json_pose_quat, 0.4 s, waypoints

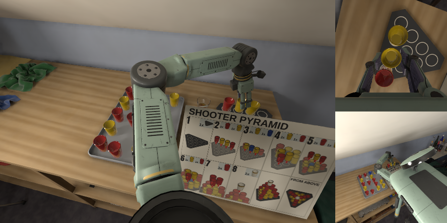R 818 -217 79, 10 -33 -94, -95 -30 1, 46. Base. Head 12 48. Camera 233 17 585, 66 14 -74, 21 -98 0
{"arm": {"position": [0.818, -0.217, 0.079], "rotation": [0.107, 0.795, -0.581, 0.139], "gripper": 0.046}, "base": [0.000, 0.000, 0.000], "head": [0.210, 0.836]}

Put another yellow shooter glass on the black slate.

{"arm": {"position": [0.819, -0.217, 0.071], "rotation": [0.106, 0.795, -0.581, 0.141], "gripper": 0.039}}
